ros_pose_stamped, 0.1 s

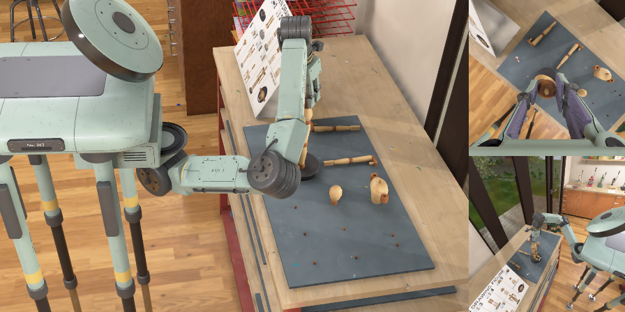R 613 154 272, 21 22 -95, 74 -68 0, 31. Base. Camera 348 -1246 1293, 4 75 -66, 100 -5 1
pose: {position: {x: 0.6128, y: 0.1543, z: 0.2717}, orientation: {x: -0.905, y: -0.397, z: -0.143, w: 0.061}}
gripper: {position: 0.0310}
base: {forward: 0.0000, left: 0.0000, turn_left: 0.000}

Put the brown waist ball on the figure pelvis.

pose: {position: {x: 0.6128, y: 0.1543, z: 0.2714}, orientation: {x: -0.905, y: -0.397, z: -0.143, w: 0.061}}
gripper: {position: 0.0502}
base: {forward: -0.0001, left: -0.0001, turn_left: 0.000}
